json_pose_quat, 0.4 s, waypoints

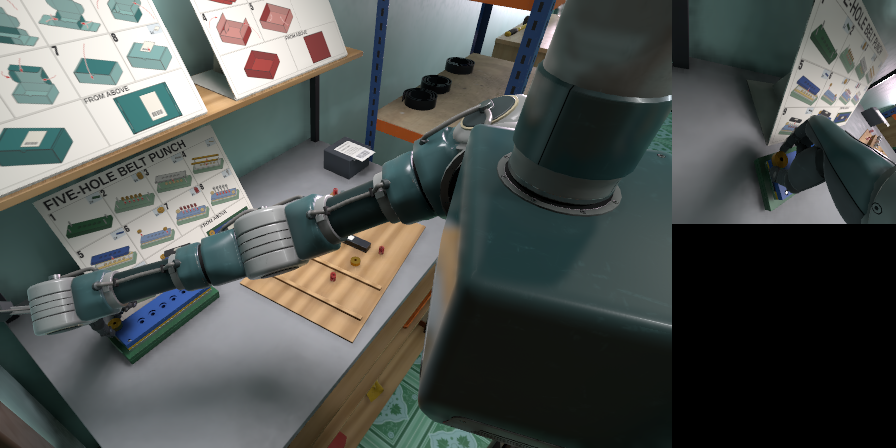R 677 -49 66, 2 -1 -100, 42 -91 2, 13, tips 17 27 125, 15 66 126, 6 45 63, -10 43 56, -22 42 51. Base. Camera 141 264 736, 20 -73 -66, -96 -29 3
{"arm": {"position": [0.677, -0.049, 0.066], "rotation": [0.006, 0.976, 0.216, 0.008], "gripper": 0.013, "thumb": [0.017, 0.027, 0.125], "index": [0.015, 0.066, 0.126], "middle": [0.006, 0.045, 0.063], "ring": [-0.010, 0.043, 0.056], "little": [-0.022, 0.042, 0.051]}, "base": [0.000, 0.000, 0.000]}

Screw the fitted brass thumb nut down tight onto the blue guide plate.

{"arm": {"position": [0.678, -0.049, 0.066], "gripper": 0.021, "thumb": [0.016, 0.022, 0.124], "index": [0.015, 0.072, 0.125], "middle": [0.006, 0.044, 0.072], "ring": [-0.010, 0.041, 0.064], "little": [-0.021, 0.039, 0.058]}}
